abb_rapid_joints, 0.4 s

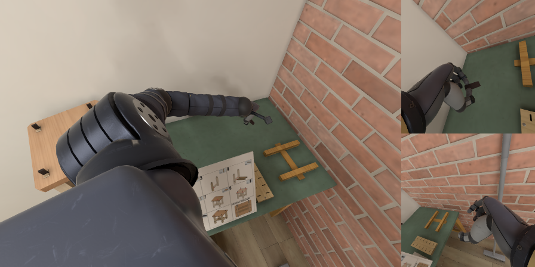R joints -6 48 -2 125 55 -47 57, 476 -212 379, 16 74 -65, 98 -22 0, 37, tips 15 11 124, 15 82 126, 6 44 74, -10 41 66, -21 39 60. L joints 27 50 -46 78 17 -47 62, 583 432 167, 7 6 -100, -91 -40 -9, 3, tips 18 -33 106, 18 -59 108, 6 -43 67, -10 -42 59, -21 -40 54. Torso joints 885. Base. Head 58 54. Camera 89 62 847, 31 50 -81, 85 -52 0
T_ROB_R: MoveAbsJ [-6.2,48.4,-2.3,125.2,55.4,-47.3,56.6], vmax, fine, tool0;
T_ROB_R: g_MoveTo 37.1;
T_ROB_R: Set_thumb [14.9,11.0,124.3];
T_ROB_R: Set_index [15.4,82.5,125.5];
T_ROB_R: Set_middle [6.1,43.6,73.9];
T_ROB_R: Set_ring [-9.5,40.6,65.8];
T_ROB_R: Set_little [-21.0,38.9,59.8];
T_ROB_L: MoveAbsJ [26.6,49.9,-45.6,78.5,17.2,-47.1,61.7], vmax, fine, tool0;
T_ROB_L: g_MoveTo 3.4;
T_ROB_L: Set_thumb [18.1,-32.8,106.5];
T_ROB_L: Set_index [18.2,-59.0,107.8];
T_ROB_L: Set_middle [6.4,-43.4,67.3];
T_ROB_L: Set_ring [-9.7,-41.9,59.5];
T_ROB_L: Set_little [-21.1,-40.4,54.0];
Set_torso [885.2];
Set_base [0.0,0.0,0.0];
Set_head [58.4,54.0];

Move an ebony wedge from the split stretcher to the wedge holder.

T_ROB_R: MoveAbsJ [-6.2,48.4,-2.3,125.2,55.5,-47.3,56.6], vmax, fine, tool0;
T_ROB_R: g_MoveTo 36.9;
T_ROB_R: Set_thumb [15.0,10.5,124.3];
T_ROB_R: Set_index [15.3,82.3,125.5];
T_ROB_R: Set_middle [6.1,43.8,73.2];
T_ROB_R: Set_little [-20.7,38.8,59.8];
T_ROB_L: MoveAbsJ [31.0,39.3,-52.2,84.5,0.8,-69.4,59.1], vmax, fine, tool0;
T_ROB_L: g_MoveTo 0.0;
T_ROB_L: Set_thumb [17.1,-35.8,104.5];
T_ROB_L: Set_index [19.2,-55.0,105.8];
T_ROB_L: Set_middle [6.3,-44.0,67.1];
T_ROB_L: Set_ring [-9.7,-40.9,60.5];
T_ROB_L: Set_little [-21.1,-40.4,55.1];
Set_base [-0.1,0.0,0.0];
Set_head [58.3,54.0];
